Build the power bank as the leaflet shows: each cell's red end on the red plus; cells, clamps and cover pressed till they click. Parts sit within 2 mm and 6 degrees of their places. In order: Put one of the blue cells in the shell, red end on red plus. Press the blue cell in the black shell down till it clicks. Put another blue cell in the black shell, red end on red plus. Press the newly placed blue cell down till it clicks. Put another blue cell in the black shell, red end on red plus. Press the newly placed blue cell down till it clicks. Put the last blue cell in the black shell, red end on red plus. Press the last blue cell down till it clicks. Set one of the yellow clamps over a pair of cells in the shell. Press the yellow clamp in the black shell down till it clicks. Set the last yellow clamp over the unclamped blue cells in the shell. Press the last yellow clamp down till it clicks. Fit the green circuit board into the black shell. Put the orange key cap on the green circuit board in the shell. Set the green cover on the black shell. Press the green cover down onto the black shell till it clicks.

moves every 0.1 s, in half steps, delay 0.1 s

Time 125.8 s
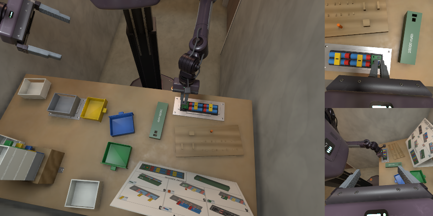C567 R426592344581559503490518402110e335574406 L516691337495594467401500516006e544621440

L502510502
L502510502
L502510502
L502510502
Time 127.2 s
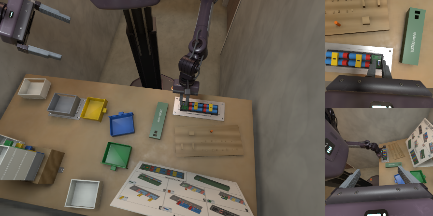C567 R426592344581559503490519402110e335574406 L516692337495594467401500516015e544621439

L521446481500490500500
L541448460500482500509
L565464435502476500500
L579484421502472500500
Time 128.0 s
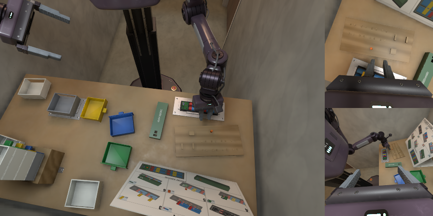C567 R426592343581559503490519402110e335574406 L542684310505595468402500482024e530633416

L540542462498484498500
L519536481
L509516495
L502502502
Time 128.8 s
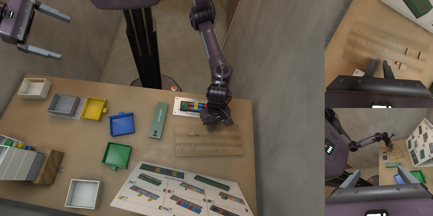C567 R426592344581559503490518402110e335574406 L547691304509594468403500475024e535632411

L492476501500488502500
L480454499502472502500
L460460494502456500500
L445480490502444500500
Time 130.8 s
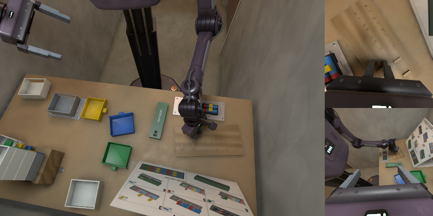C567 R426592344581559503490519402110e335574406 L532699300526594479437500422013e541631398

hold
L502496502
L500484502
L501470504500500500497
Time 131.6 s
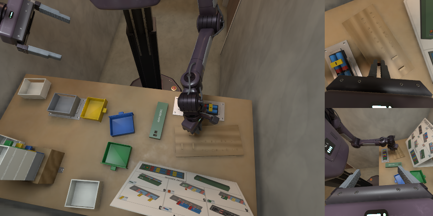C567 R426592344581559503490519402110e335574406 L530686306527595482444500417009e544630402

L474484601500462500500
L472496605500462500500
L473510599502462500500
L476522589500462498500
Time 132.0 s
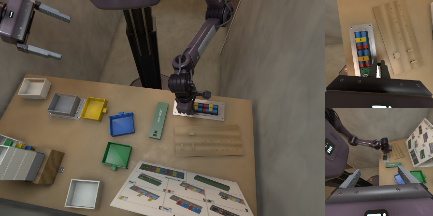C567 R426592344581559503490518402110e335574406 L524685327531595490470500405009e554626409

L484534562500470498500
L495538536500482498500
L498526516
hold
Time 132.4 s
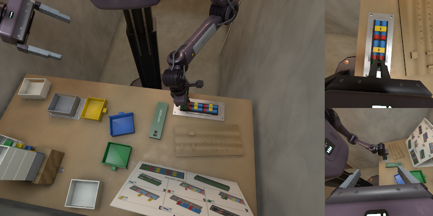C567 R426592344581559503490519402110e335574406 L521691336533594495485500401009e556625409

hold
hold
L497500504
L495504503500500502500
L495504503
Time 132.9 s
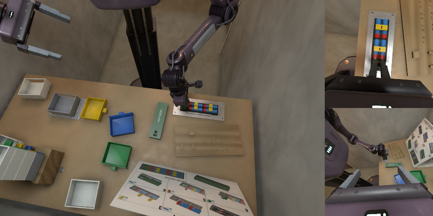C567 R426592344581559503490519402110e335574406 L521692337533594495484500401009e555625409

L497504504
L504508503
L508510501
L506512501
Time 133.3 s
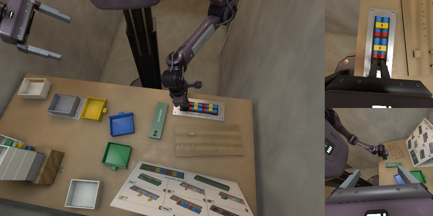C567 R426592344581559503490519402110e335574406 L521693337532594495484500401009e554626410

L502512502
L502514502
hold
hold
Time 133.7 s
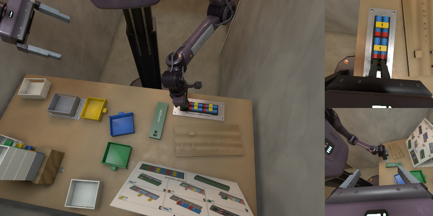C567 R426592344581559503490519402110e335574406 L521695337533594495484500401009e554626410

hold
L502500502500500500507
hold
hold
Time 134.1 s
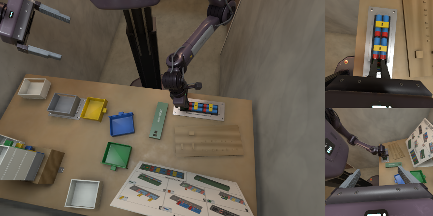C567 R426592344581559503490519402110e335574406 L521695337533594495484500401009e554626410

hold
L500496502
L500482502
L500466500498496502500
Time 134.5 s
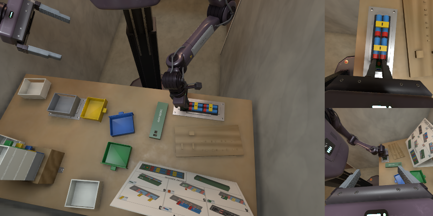C567 R426592344581559503490519402110e335574406 L521694337533594495484500401016e554626410

L491452495495482505500e502498498
L479446491490464511540
L460460482485444516540
L444478471483428518540
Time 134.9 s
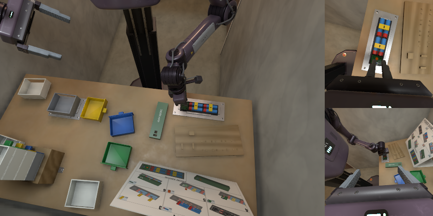C567 R426592344581559503490518402110e335574406 L516684334526596496511492401016e553626408

L432490465485422520540
L429496463487422520540
L429504465491422519533
L430510467493422519500
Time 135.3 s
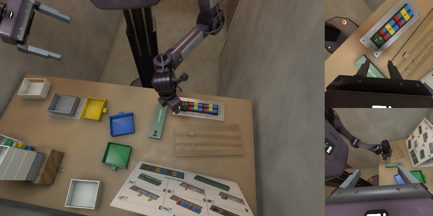C567 R426592344581559503490519402110e335574406 L500683326514599499566490426066e539631399

L434518468493422519500
L444526471495426517500
L463538480498444512500
L479542491499464508500
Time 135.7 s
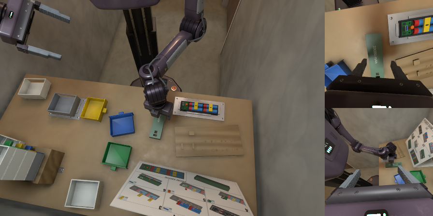C567 R426592344581559503490519402110e335574406 L488689319502600500596499470070e521633396

L492528499499482504500
L500510502
hold
L504498503
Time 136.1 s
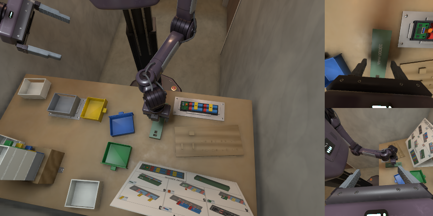C567 R426592344581559503490518402110e335574406 L486693319500600500598500478070e516633397

L502500502
L502516502
L502530502
L501534504
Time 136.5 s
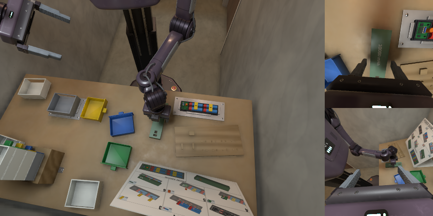C567 R426592344581559503490519402110e335574406 L487697319500600500598500478070e513633399

L502526502500500500472
L502514502
hold
hold
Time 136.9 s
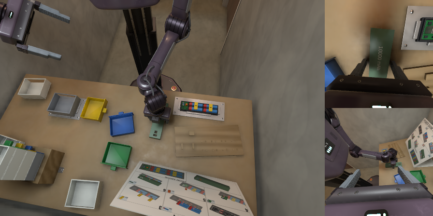C567 R426592344581559503490519402110e335574406 L486701319500600501598500478070e510633400

hold
hold
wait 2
L502496500
L502484502
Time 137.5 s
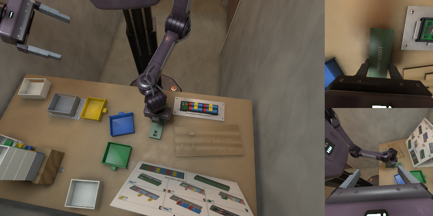C567 R426592344581559503490519402110e335574406 L486701319500600501598500478052e510633399

L504468503
L508446501500502500500
L514428504500508500500
L536430514500534500500
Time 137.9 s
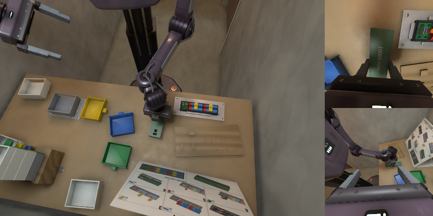C567 R426592344581559503490519402110e335574406 L487691319500600500597500477052e520633397

L560440519502560502500
L577460526502570502500
L587476529500572500500
L592490530500572500500
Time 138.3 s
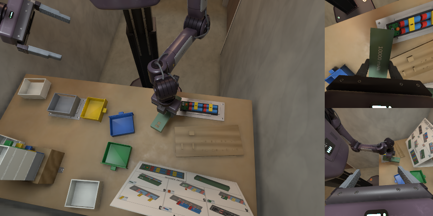C567 R426592344581559503490519402110e335574406 L501680323499600500578501438052e532633405

L595498529500572500500
L593506528500572500500
L591512528500572498500
L583520527498572498500
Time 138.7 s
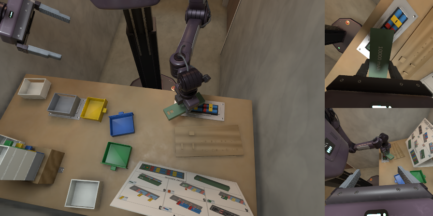C567 R426592344581559503490519402110e335574406 L521681330499600500534501406052e529632418

L573528523498570500500
L552536518500554500500
L529540510500534500500
L512526504500518498500
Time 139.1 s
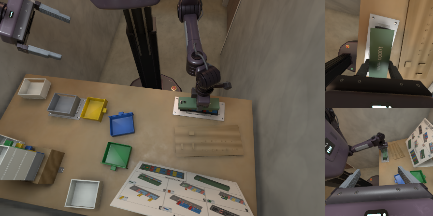C567 R426592344581559503490519402110e335574406 L534687334499600500489500401052e520632422

L504508503
hold
hold
L502508502
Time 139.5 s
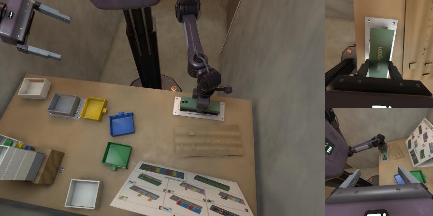C567 R426592344581559503490519402110e335574406 L535690334500600500484500401052e520632422

L502518502
L502520502
L502516500
L502514500
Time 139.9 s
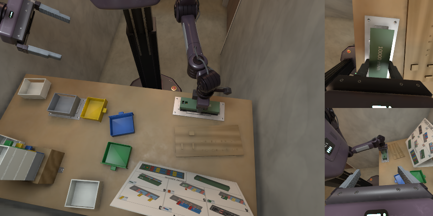C567 R426592344581559503490519402110e335574406 L535693334500600500484500401052e519632421

L502514502498500500500
L502514502
L500512502500500500513
hold
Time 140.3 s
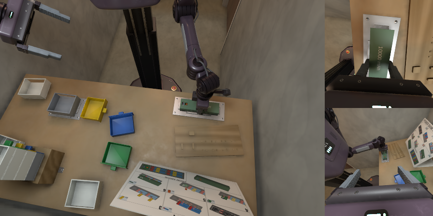C567 R426592344581559503490518402110e335574406 L536696334500600500484500401052e518632421

L502512502
hold
hold
hold
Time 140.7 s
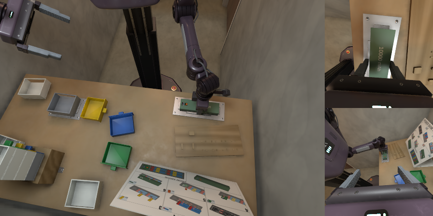C567 R426592344581559503490519402110e335573406 L535697334500600500484500401065e517632421

L501496504
L499486504
L500476502
L502472502
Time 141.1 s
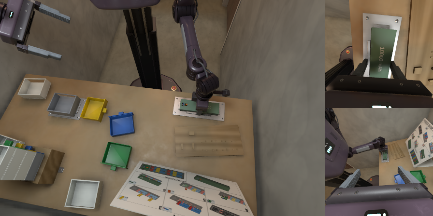C567 R426592344581559503490518402110e335574406 L535695334500600500484500401065e518632421

L502474502
L500484502
hold
L502498500
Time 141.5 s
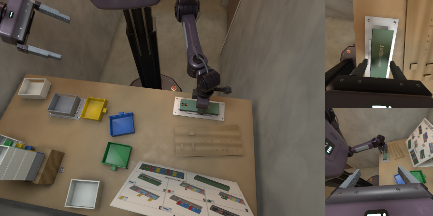C567 R426592344581559503490519402110e335574406 L535691334500600500484500401065e520632422

hold
hold
L502500502
L502504500506500499500
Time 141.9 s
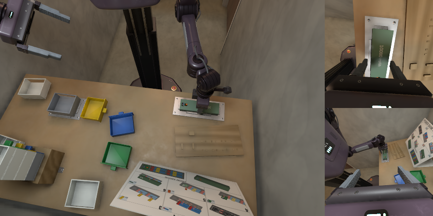C567 R426592344581559503490519402110e335574406 L535691334500600500484500401065e520632422

L502508498517500496500
L502512498517500495500
L504516501509500497500
L502516502
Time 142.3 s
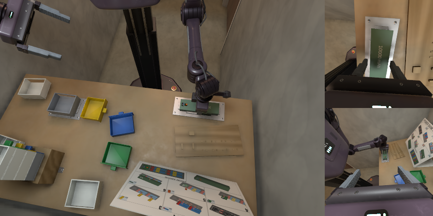C567 R426592343581559503490519402110e335574406 L536694333503599510484510402065e526633417

L499512504
L499508504
hold
hold
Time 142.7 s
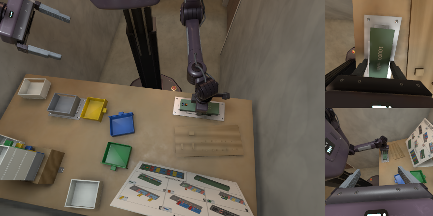C567 R426592344581559503490518402110e335574406 L535696334503599510484510402065e525633417

L502500500500500500477
hold
hold
hold
